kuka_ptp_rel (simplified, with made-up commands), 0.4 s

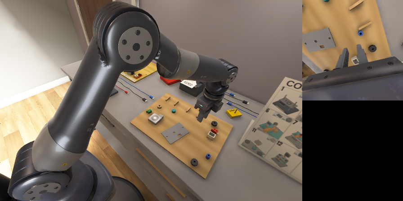R joints 28 47 64 2 70 -101, 547 -247 71, 0 3 -100, 96 -29 -1, 25. Torso joints 438. Base. Camera 99 -297 522, 60 44 -67, 59 -81 0

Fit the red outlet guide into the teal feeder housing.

PTP_REL {A1 4.10, A2 5.63, A3 -8.64, A4 -1.40, A5 2.94, A6 -6.69}
